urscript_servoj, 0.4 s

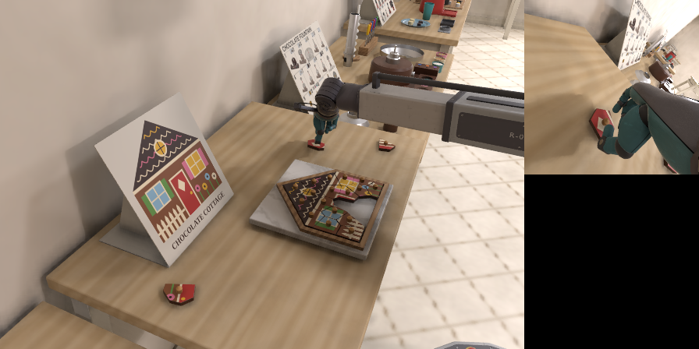R joints -8 82 198 -34 -65 68, 799 15 28, 0 0 -100, 64 -77 0, 10, tips 18 27 104, 17 69 105, 6 36 86, -9 32 79, -18 32 70. Torso joints 670. Base. Camera 29 1027 721, 59 -59 -55, -69 -72 4
servoj([-0.1339, 1.4358, 0.198, -0.5968, -1.1321, 1.1868])
rq_move(226)
set_thumb([0.018, 0.027, 0.104])
set_index([0.017, 0.069, 0.105])
set_middle([0.006, 0.036, 0.086])
set_ring([-0.009, 0.032, 0.079])
set_little([-0.018, 0.032, 0.070])
set_torso([0.670])
set_base([0.000, 0.000, 0.0000])

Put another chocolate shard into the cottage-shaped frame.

servoj([-0.1344, 1.4087, 0.201, -0.6043, -1.1101, 1.2042])
rq_move(248)
set_thumb([0.018, 0.032, 0.104])
set_index([0.019, 0.062, 0.104])
set_ring([-0.009, 0.031, 0.077])
set_little([-0.017, 0.032, 0.071])
set_base([0.000, 0.000, 0.0001])
